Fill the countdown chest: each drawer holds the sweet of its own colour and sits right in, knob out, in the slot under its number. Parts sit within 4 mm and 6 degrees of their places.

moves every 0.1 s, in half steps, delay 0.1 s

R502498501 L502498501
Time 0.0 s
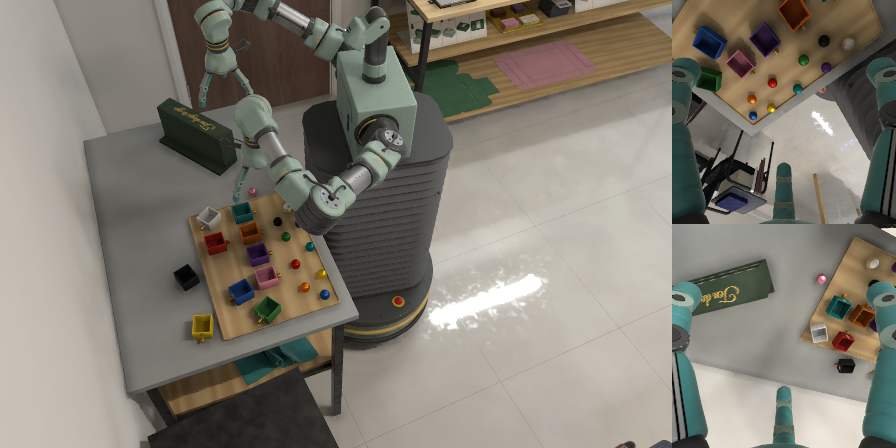C552 R422780594500600500520500402142t500418647i571541647m429541647e436740661 L454789514500600500480500598142t500582647i571459647m429459647e495753461

B499502504
B497507516
B495514531
B492520545
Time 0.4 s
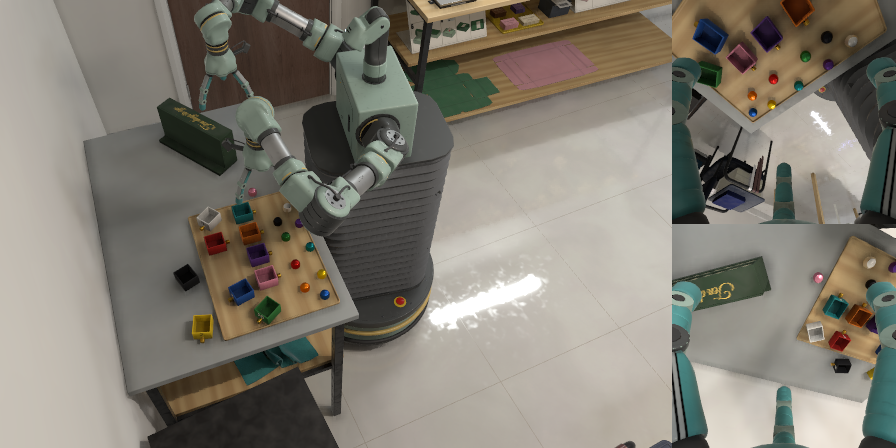C552 R424780588501600499524499403142t500418647i571541647m429541647e434740653 L459789509500600500475500597142t500582647i571459647m429459647e503753457

B489526557
R507496494 B487530566
B486532571
B485532572
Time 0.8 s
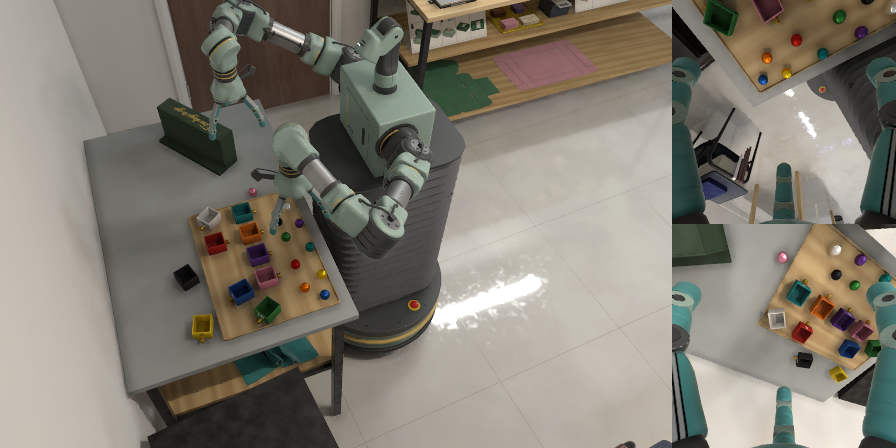C552 R435780555500600500542500409142t500418647i571541647m429541647e433740623 L485789483500600500458500591142t500582647i571459647m429459647e537753443

B486530569
L500496506 B487528563
B489524554
B492518541
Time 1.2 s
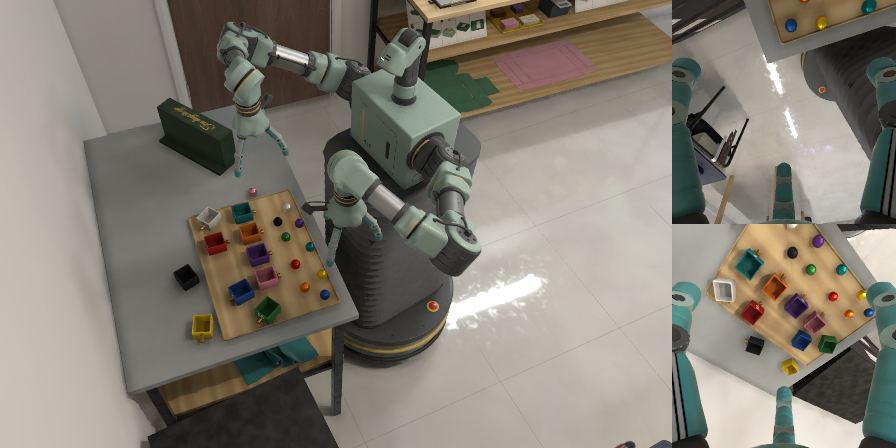C552 R451779529500600500557500418142t500418647i571541647m429541647e436740599 L512789467500600501443499582142t500582647i571459647m429459647e566753436

B496511527
B498505511
hold
hold
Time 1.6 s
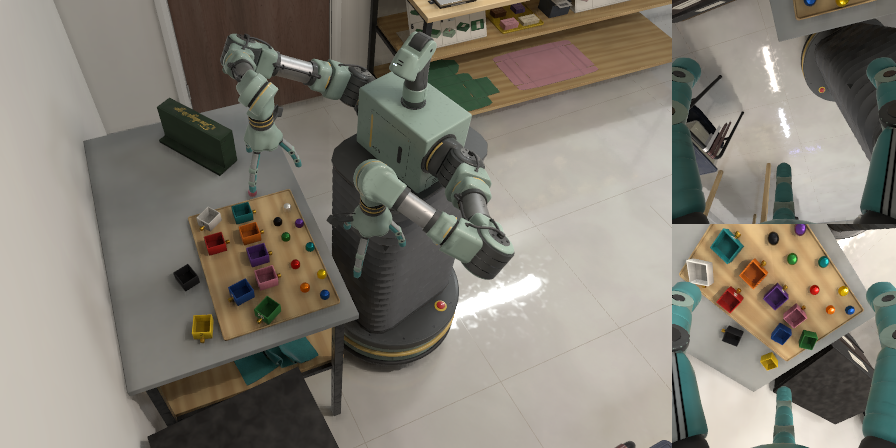C552 R457780520500600500562500422142t500418647i571541647m429541647e439740585 L523789462500600500438500578142t500582647i571459647m429459647e582753435

hold
hold
hold
hold
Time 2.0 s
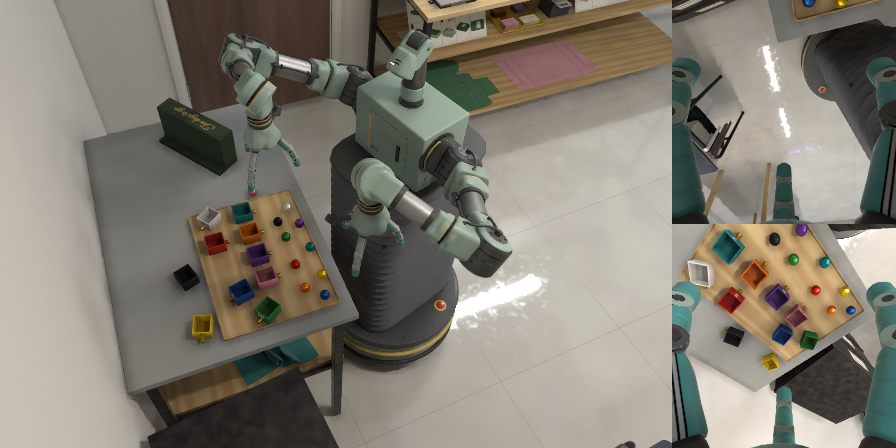C552 R457779520500600500562500422142t500418647i571541647m429541647e439740585 L523789462500600500438500578142t500582647i571459647m429459647e583753435

hold
hold
R501516512500476500500t500508500i493496500m507496500 L517498495
R504534520500450500500t500512500i490494500m510494500 L539498482
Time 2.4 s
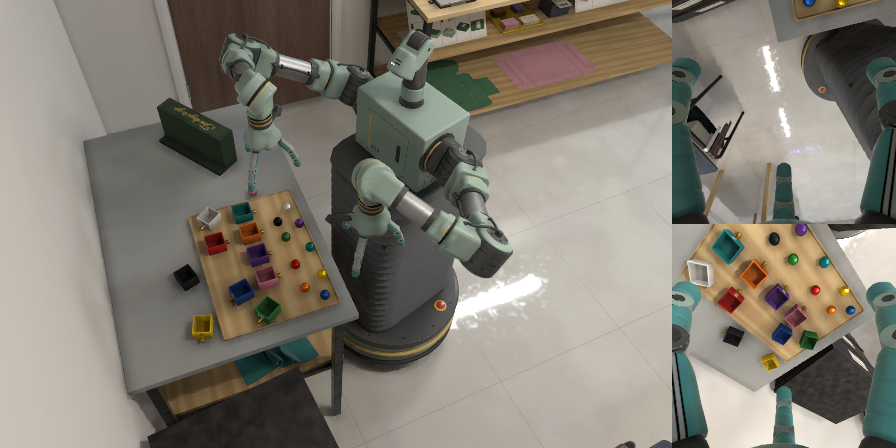C552 R457780520500600500565500424142t500420647i569540647m431540647e439740585 L523789462500600500438500578142t500582647i571459647m429459647e583753435

R506554527500426500500t500511500i490494500m510494500 L573498464
R507562531498412501500t500508499i491495499m509495499 L600496450
R506568534499406502500t500506500i491495500m509495500 L627496436
R506570534499402502500t500505500i491495500m510495500 L640496430
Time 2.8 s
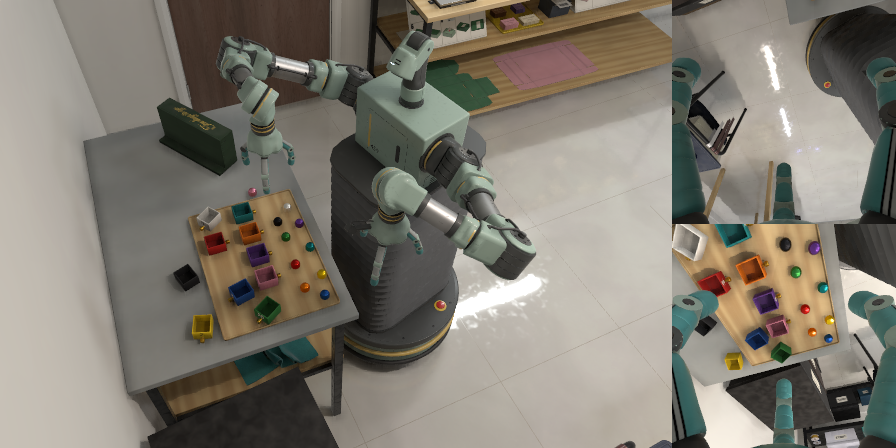C552 R458791525500600500594500466114t500434647i556532647m444532647e435746590 L539789453500600500438499578142t500582647i571459647m429459647e602756435

R506570534500402500500t500506500i490494500m510494500 L640496430
R506570534500402500500t500507500i490494500m510494500 L627498436
R504570534498404501500t500508500i496498500m504498500 L596498451
R502570535498404501500t500508500i496498500m504498500 L564498469
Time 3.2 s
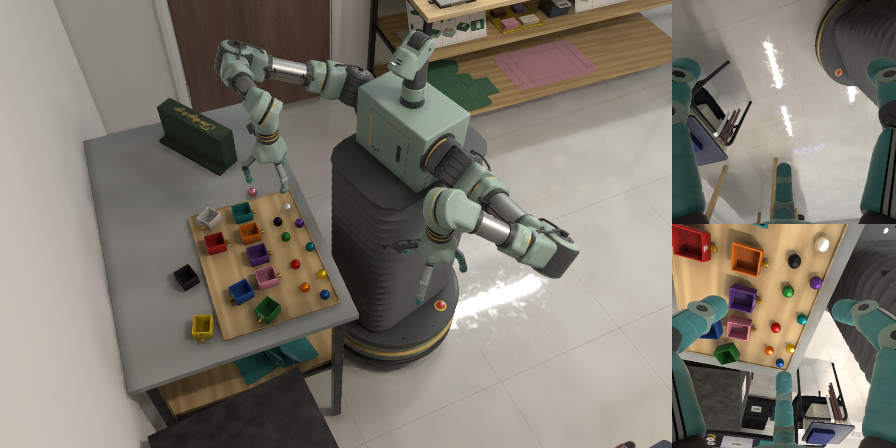C552 R459804531499600499597501526092t500442647i545526647m455526647e431753596 L563789441499600501438499578142t500582647i571459647m429459647e625763441

R502570535498402501500t500508500 L533496486
R502570537500402500500t500499500i495497500m505497500
R504570536500402500500t500508499i483490497m517490497
R506570534499402498500t500503500i500499500m500499500
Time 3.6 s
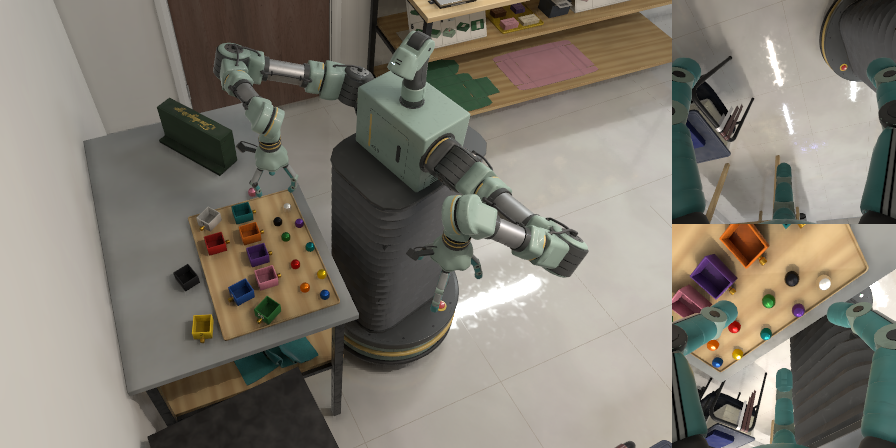C552 R459818537500600498564501577079t500447647i539522646m462522646e429759601 L567789439500600501438499578142t500582647i571459647m429459647e628764443

R506570534499402498500t500510499i494496499m506496499
R506570534499402498500t500499500i508505501m491505501
R506570534498404499500
R506568534498404499500
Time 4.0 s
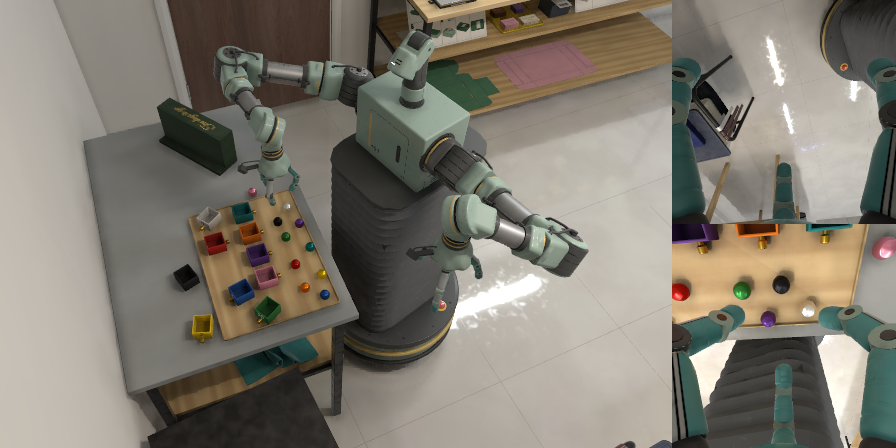C552 R460831542502600499508501600078t500452646i540523647m460523647e427766605 L567789439500600500438500578142t500582647i571459647m429459647e628764443

R504570534498402501500
R504568534500402500500
R506568534500406500500
R505566532499412498500
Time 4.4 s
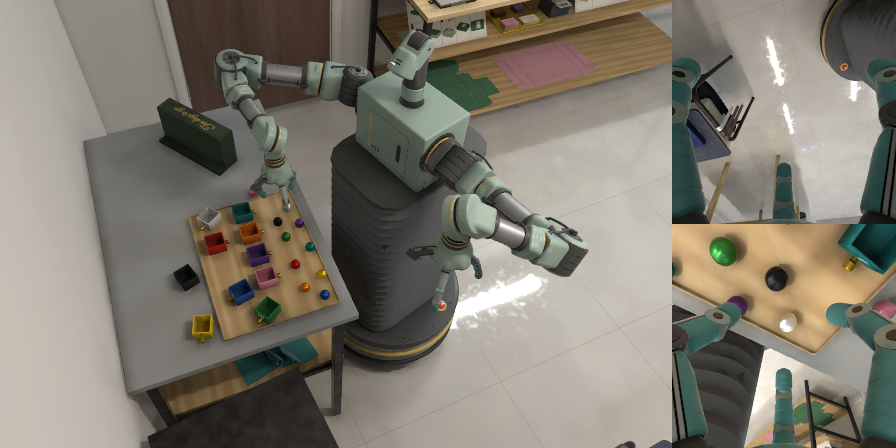C552 R461844548503600500449501586083t500450646i542525647m457525647e427771608 L567789439500600500438500578142t500582647i571459647m429459647e628764442

R503562526499430498500
R503554518500450500500
R501534510500474500500
hold
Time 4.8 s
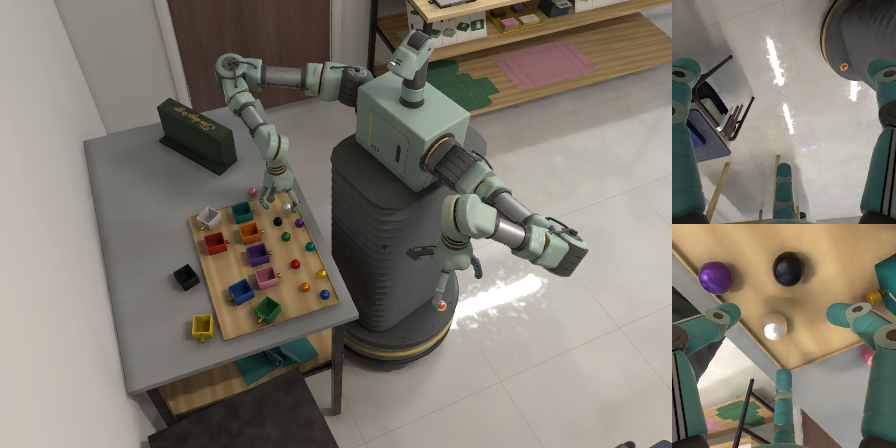C552 R462854551503600501422502563083t500450646i542525647m457525647e426775609 L567789439500600500438500578142t500582647i571459647m429459647e628764442

hold
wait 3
R501496502 L503496503
R501496504 L503494503
hold
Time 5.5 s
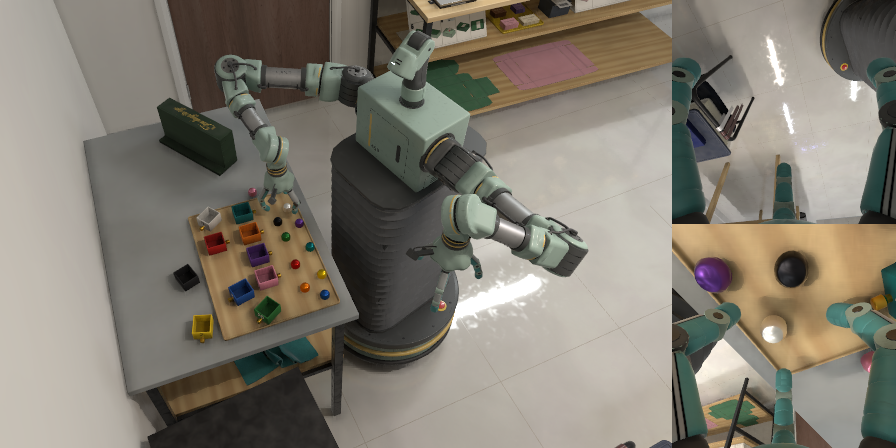C552 R462854551504600501422502563083t500450646i542525647m457525647e426775609 L567789439500600500438500578142t500582647i571459647m429459647e628764443

R501496504 L503494503
hold
hold
hold
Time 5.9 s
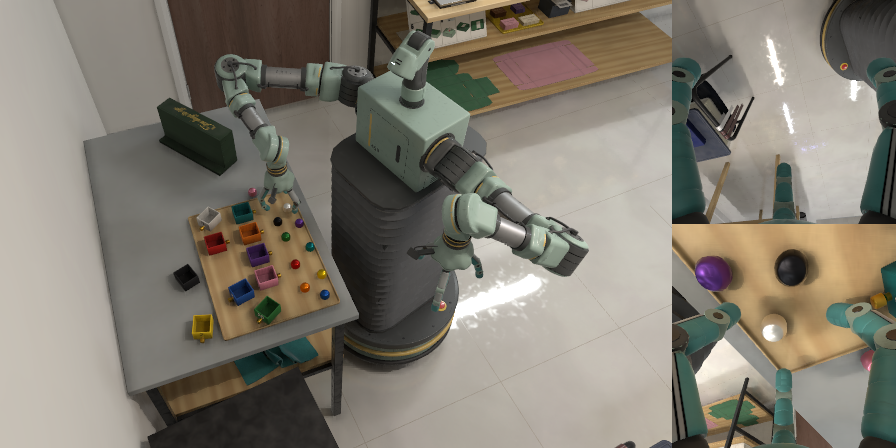C552 R462854552504600501422502563083t500450646i542525647m457525647e426775609 L567788440500600500438500578142t500582647i571459647m429459647e628764443

R500514500498490501500t500507500i494497500m506497500
R502528499499480502500t500512500i490494500m510494500
R502534499501476502500t500512500i490494500m510494500
R502528499500480500500t500512500i490494500m511494500
R500516500500488500500t500512500i489494500m511494500
